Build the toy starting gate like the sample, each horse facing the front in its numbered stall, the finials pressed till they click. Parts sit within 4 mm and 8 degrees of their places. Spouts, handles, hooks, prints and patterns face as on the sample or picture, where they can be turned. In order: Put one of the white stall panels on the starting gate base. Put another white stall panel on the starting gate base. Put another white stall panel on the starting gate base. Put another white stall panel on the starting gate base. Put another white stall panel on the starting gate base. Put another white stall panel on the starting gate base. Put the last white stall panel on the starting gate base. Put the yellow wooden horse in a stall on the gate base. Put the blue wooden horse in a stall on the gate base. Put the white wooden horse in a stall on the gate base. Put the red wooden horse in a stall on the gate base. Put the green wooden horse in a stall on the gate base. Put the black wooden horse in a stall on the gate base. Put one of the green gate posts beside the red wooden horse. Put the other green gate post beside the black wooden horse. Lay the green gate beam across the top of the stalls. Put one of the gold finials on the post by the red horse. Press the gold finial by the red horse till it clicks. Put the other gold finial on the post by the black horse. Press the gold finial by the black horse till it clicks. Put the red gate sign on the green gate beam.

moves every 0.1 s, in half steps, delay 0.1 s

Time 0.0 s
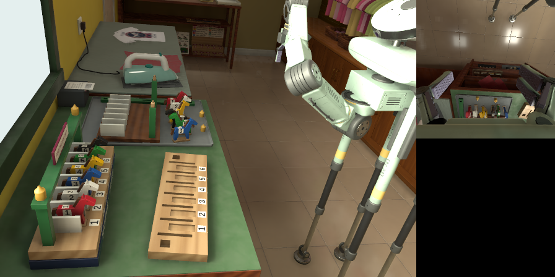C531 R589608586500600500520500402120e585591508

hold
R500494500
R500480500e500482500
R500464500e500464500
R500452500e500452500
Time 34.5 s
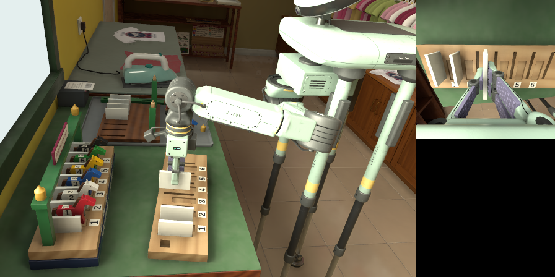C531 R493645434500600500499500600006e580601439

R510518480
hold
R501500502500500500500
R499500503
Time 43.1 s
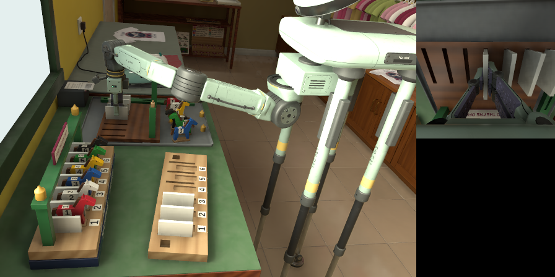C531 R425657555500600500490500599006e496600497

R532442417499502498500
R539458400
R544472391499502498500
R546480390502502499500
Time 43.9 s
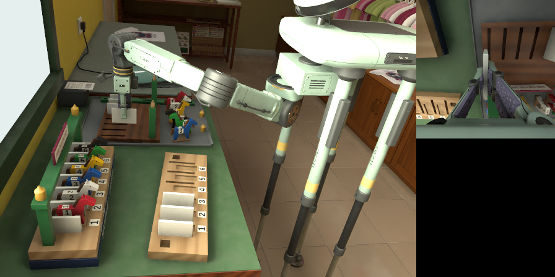C531 R441642518500600500493500600006e517591468

R557496394
R560498397499502498500
R563500398499504498500e580510445
R565500399e582516449
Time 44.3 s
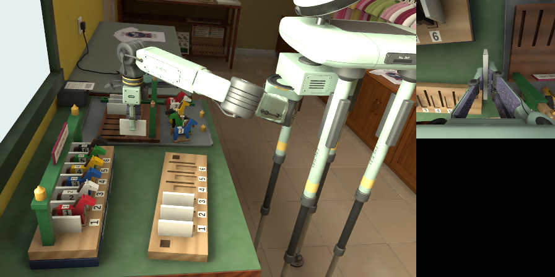C531 R453641496499600500494500600006e534591455

R566500401499502498500e585512456
R570500403499502498500
R571502407
R575504405499502498500
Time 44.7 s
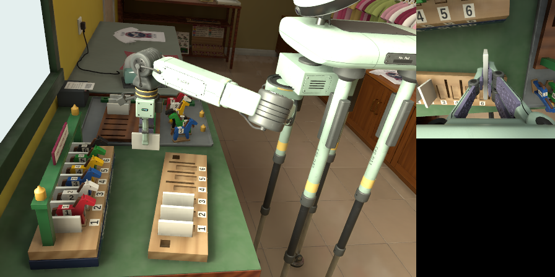C531 R467641476500600500496500600006e552593445

R576506407499504498500
R577510409
R576514412500502500500
R570518419500502500500
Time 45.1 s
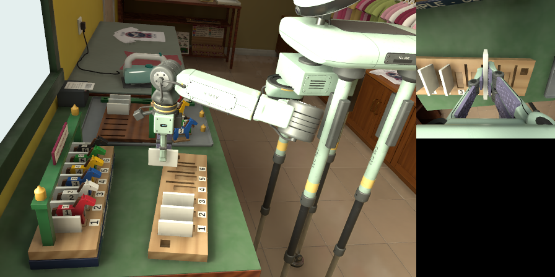C531 R483643457500600500498500600006e571596440

R554524440
R531528463
R515520484
hold
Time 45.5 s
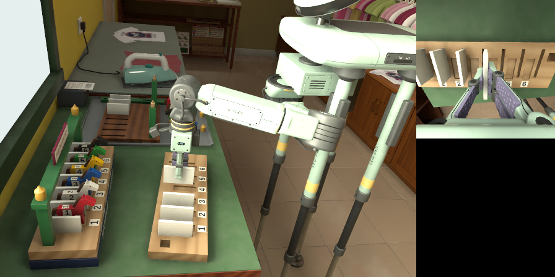C531 R494647444500600500499500600006e584601439

hold
hold
R497514499
R499528498
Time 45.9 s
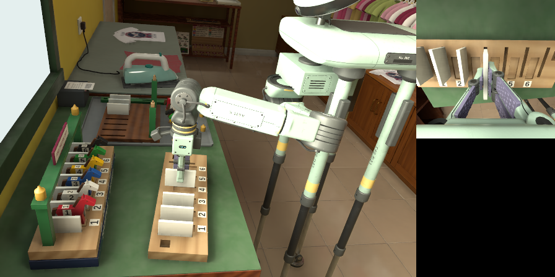C531 R495648444500600500499500600006e584601439

R500532500
R500526500
R498520501
R500520500
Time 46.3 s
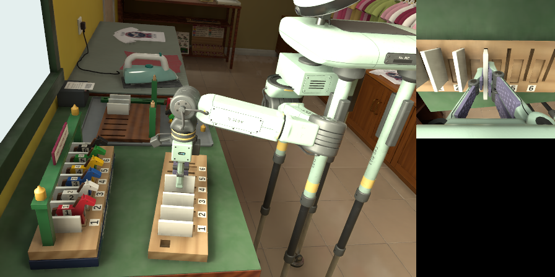C531 R495653443500600500499500600006e584604438

R500522500
R500522500
R500524500
R499524498
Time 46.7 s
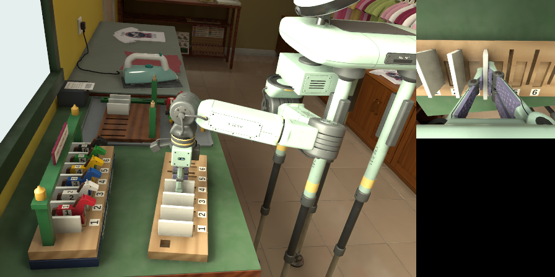C531 R495658443500600500499500600006e585606438

R499522498
hold
hold
R499512498
R500504500500500500513
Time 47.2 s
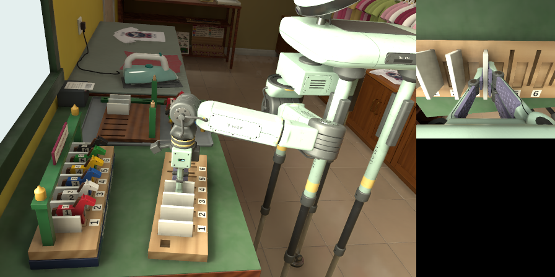C531 R495658443500600500499500600006e584606437

R500502500
hold
R500498500
hold
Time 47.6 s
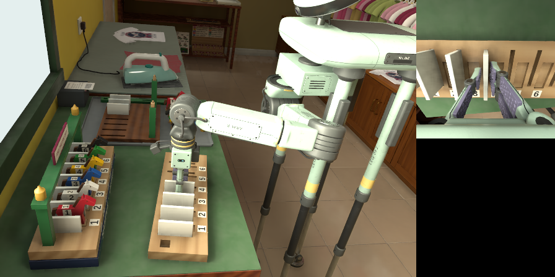C531 R495658443500600500499500600020e585606438

hold
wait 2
R500482500
R498460501
R495430504
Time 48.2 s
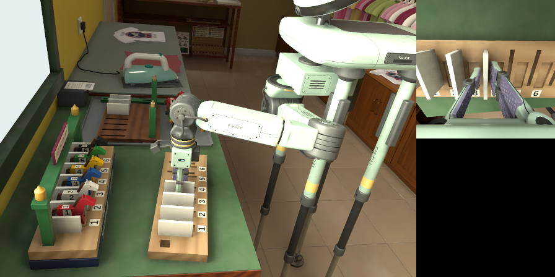C531 R495657443500600500499500600020e585605438

R491412513
R472408535
R454424557502498499503
R439450577
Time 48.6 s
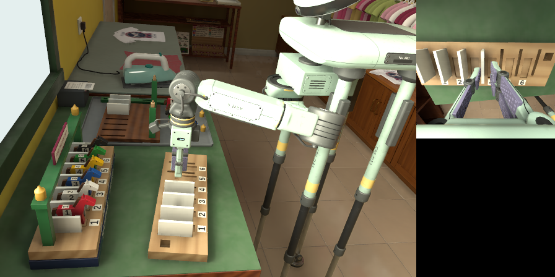C531 R493641446500600500499500600020e581597440

R433474584500498500500
R430492590
R430502592500498500500
R431506594500498500500
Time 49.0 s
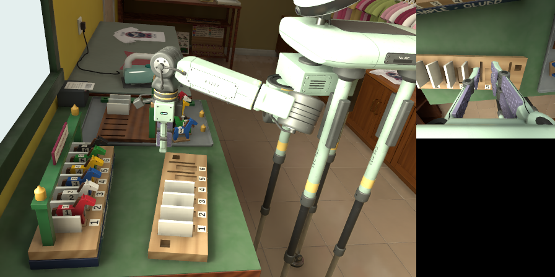C531 R479634463500600500498500600023e565591443

R433506593500496500500
R433508597
R437508596501498502500
R439508597501498502500e412518534
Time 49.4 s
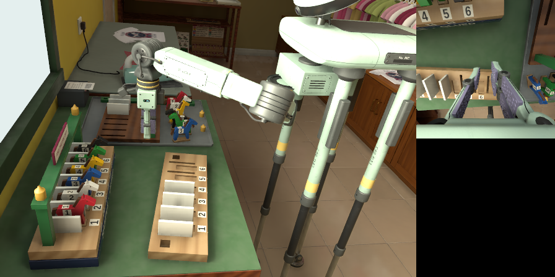C531 R465635482501600500496500600023e547588449

R440508599e409528538
R442508598501498502500e414518547
R444508601e420508555
R448506601501498502500e427500561
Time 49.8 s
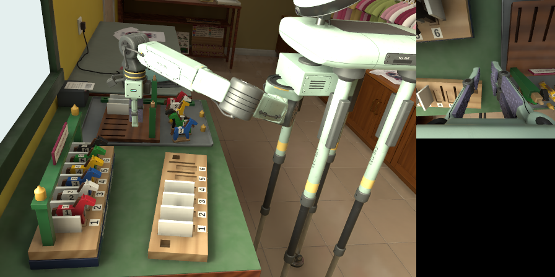C531 R452637502501600500494500600023e529592458

R449508603500498500500e430500568
R451510602
R452510606499498503500
R454512605501496502500
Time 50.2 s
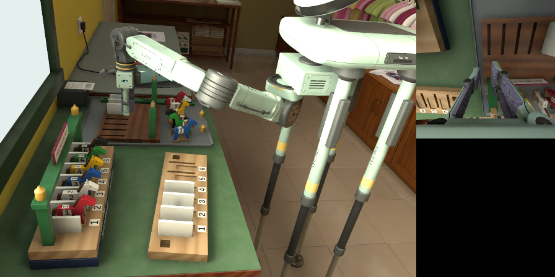C531 R442639523501600500493500600023e514592472

R457512606
R459516605501498502500
R460518607
R461524600499498503500
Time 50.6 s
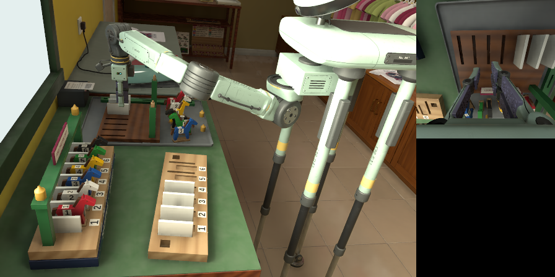C531 R432641545501600500491500600023e501594489

R464528594
R474532567501498502500
R485530543
R492520517
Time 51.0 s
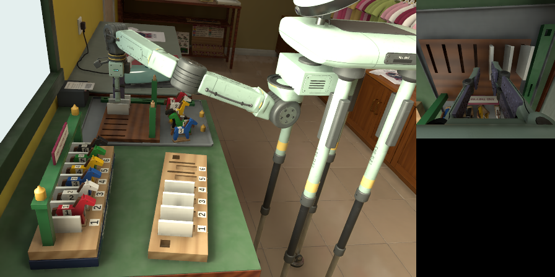C531 R425646564500600500490500599023e494598507

hold
hold
R499498498500500500500
hold
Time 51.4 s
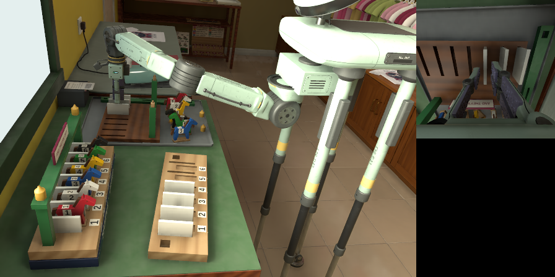C531 R424649566500600500490500599023e493599508

R500500500
R502502499
R500514500
R499528498
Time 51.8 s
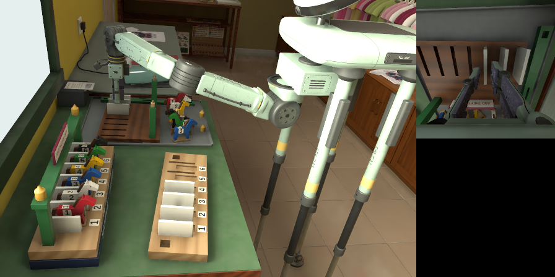C531 R424649566500600500490500599023e493599508

R499544498
R500548500
R501542502
R500528500
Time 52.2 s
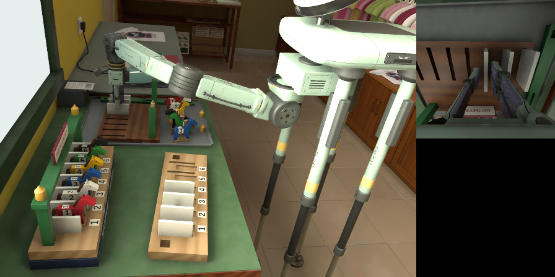C531 R424656566500600500490500599023e492602507

R500514500
hold
hold
R499500498500500500477
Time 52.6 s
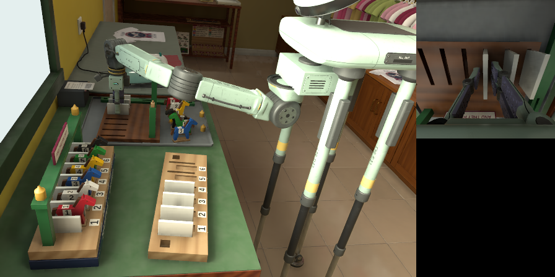C531 R424660566500600500490500599023e492604506

hold
hold
hold
hold
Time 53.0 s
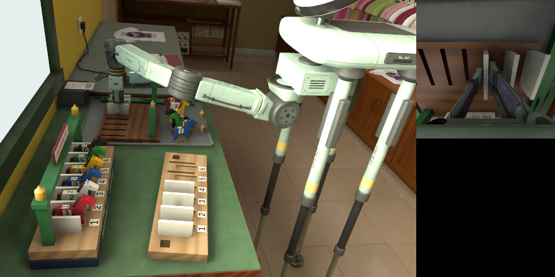C531 R424660566500600500490500599007e492604506

hold
hold
hold
hold
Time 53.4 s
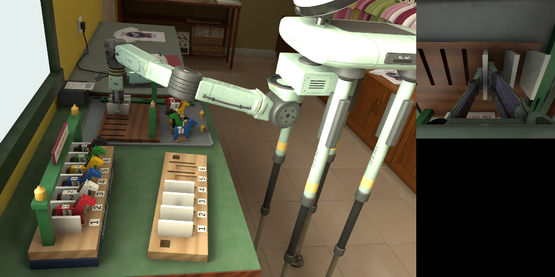C531 R424660566500600500490500599007e492604506

hold
R500482500
R501464497
R504444476
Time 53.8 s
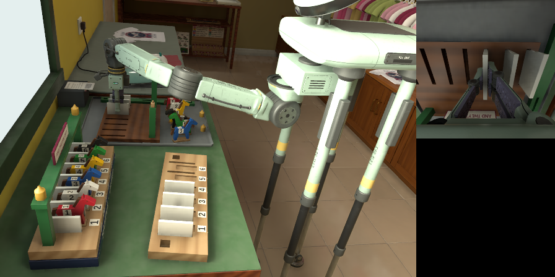C531 R424658566500600500490500599006e492604506

R512438450
R518442421500502500500
R523452403
R526468395499502498500
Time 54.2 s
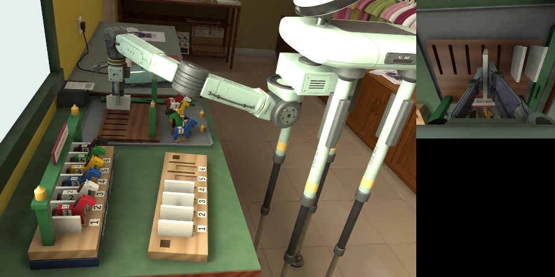C531 R427647554499600500491500600006e496598499

R529474392499502498500
R531480391
R534482394499502498500
R539488394499504498500
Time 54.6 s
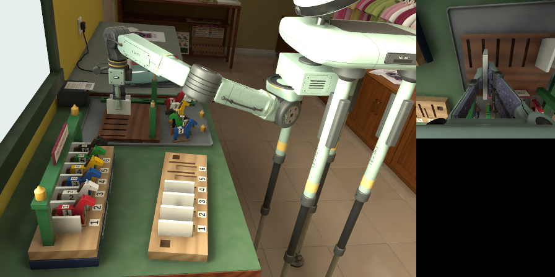C531 R433642532499600500492500600006e505594482

R544488396
R547490397
R552492399499502498500
R557494400
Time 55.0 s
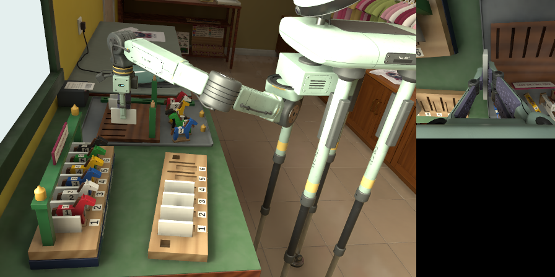C531 R442639511499600500494500600006e518592467

R562494405502502499500
R565496408502502499500
R570496410499504498500
R577498414e585508451
